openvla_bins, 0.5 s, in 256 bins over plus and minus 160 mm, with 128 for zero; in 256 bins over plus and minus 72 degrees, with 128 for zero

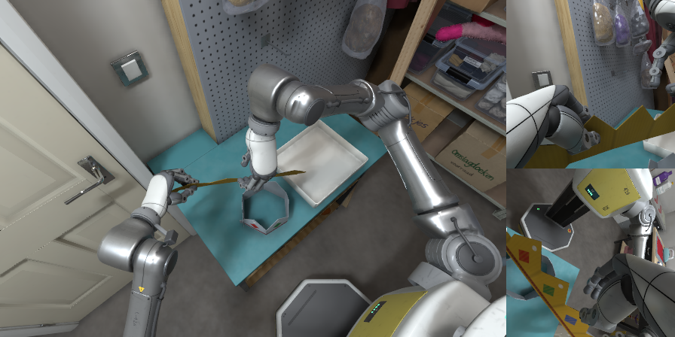R -13 5 641, -46 27 84, 29 95 -14, 23, tips 15 31 134, 25 71 135, 7 71 135, -12 71 131. L -166 43 687, 46 -3 89, 16 99 -5, 0, tips 17 -42 134, 26 -54 136, 6 -55 134, -11 -53 132. Camera 926, -3 -48 -88

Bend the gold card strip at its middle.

143 142 125 130 160 139 57 128 128 128 128 128 128 128 128 129 128 128 128 115 123 127 126 132 145 0 128 128 128 128 128 128 128 128 128 128 128 128
